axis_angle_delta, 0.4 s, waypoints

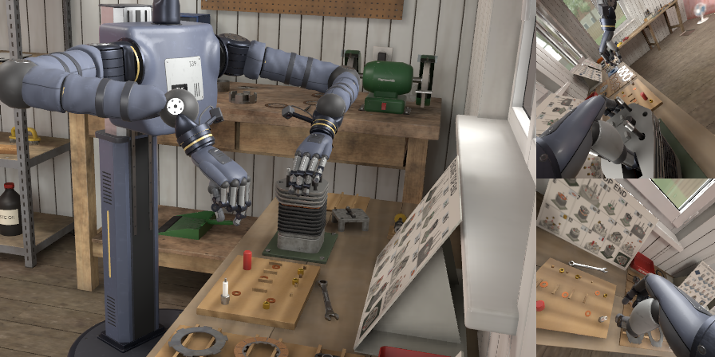R 586 -319 171, 0 0 -100, 98 21 0, 10, tips 15 29 124, 15 64 125, 7 44 74, -10 40 66, -21 39 60. L 501 14 135, 3 -22 -97, -36 91 -22, 95, tips 15 8 124, 21 -104 125, 4 -101 125, -12 -100 122, -36 -121 89. Base. Camera 1395 -1182 608, -61 74 -29, 76 65 4

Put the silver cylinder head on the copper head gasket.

right position: -0.1 0.0 0.1; thumb: 0.0 -0.1 0.0; index: 0.0 0.0 0.0; middle: -0.1 0.0 -0.1; ring: 0.0 0.0 0.0; little: -0.1 0.1 -0.1
left position: -0.1 0.0 -0.2; rotation: 1.00 -0.03 -0.04 0.2; gripper: 8.0; thumb: -0.2 -2.3 0.2; index: 0.0 1.0 0.2; middle: 0.0 0.4 0.0; ring: 0.0 0.1 0.0; little: 0.0 0.0 0.0
base: 0.0 0.0 0.0
